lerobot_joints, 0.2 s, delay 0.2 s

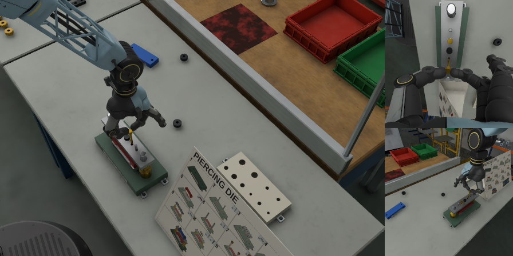R joints 14 24 12 125 -9 35 -7, 565 -34 1045, -4 0 -100, 98 20 -4, 7, tips 0 -18 158, 30 94 176, 0 13 160, -30 95 176. Torso joints 607. Base. Camera 389 -820 2118, 26 54 -80, 90 -43 0
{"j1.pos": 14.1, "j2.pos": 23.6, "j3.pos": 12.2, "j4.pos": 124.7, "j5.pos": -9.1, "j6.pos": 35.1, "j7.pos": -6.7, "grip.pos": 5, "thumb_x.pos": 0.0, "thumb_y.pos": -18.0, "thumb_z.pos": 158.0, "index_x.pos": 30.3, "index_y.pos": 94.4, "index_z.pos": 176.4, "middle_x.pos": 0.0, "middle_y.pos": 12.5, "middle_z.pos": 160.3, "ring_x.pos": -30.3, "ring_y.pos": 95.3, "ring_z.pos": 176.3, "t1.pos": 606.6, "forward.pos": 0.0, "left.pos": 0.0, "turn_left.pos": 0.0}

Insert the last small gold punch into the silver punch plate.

{"j1.pos": 13.2, "j2.pos": 24.1, "j3.pos": 11.6, "j4.pos": 124.8, "j5.pos": -9.8, "j6.pos": 34.6, "j7.pos": -5.7, "grip.pos": 0, "thumb_x.pos": 0.0, "thumb_y.pos": -12.8, "thumb_z.pos": 155.2, "index_x.pos": 30.3, "index_y.pos": 94.6, "index_z.pos": 176.5, "middle_x.pos": 0.0, "middle_y.pos": 5.0, "middle_z.pos": 156.5, "ring_x.pos": -30.3, "ring_y.pos": 95.0, "ring_z.pos": 176.5, "t1.pos": 606.6, "forward.pos": 0.0, "left.pos": 0.0, "turn_left.pos": 0.0}
